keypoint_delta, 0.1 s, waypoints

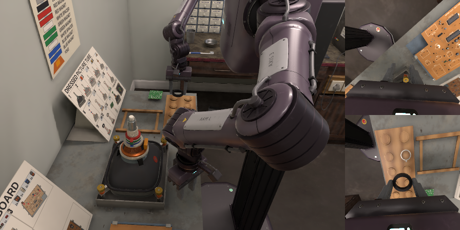R 40 680 1052, 0 100 0, -100 0 7, 52. L 55 674 495, 0 100 0, -74 0 -67, 38. Base. Camera 834, 1 61 79, 100 -2 0

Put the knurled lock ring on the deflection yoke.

R488484471489499504509500498 L500500500500500499501501499 B500500500
